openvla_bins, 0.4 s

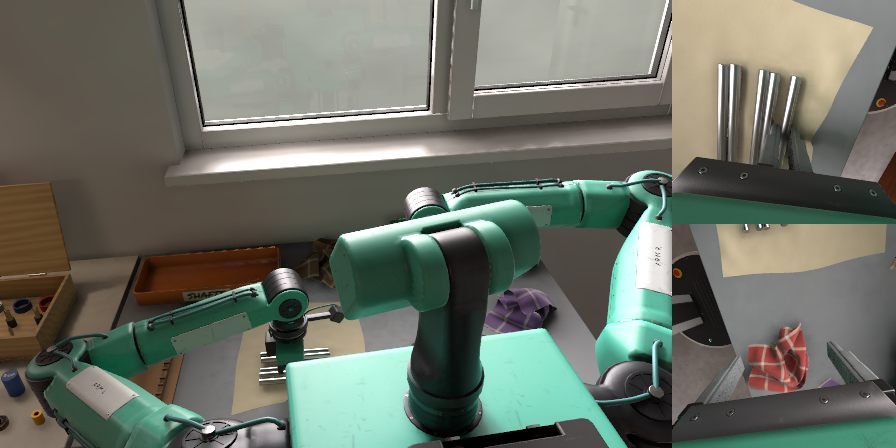R 163 160 1051, 5 85 52, -8 -51 85, 110. L -80 299 1078, 4 85 53, 6 53 -85, 11. Base. Camera 829, -4 -85 -52

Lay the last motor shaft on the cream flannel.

128 128 128 128 128 128 255 128 127 131 128 128 128 0 128 128 128
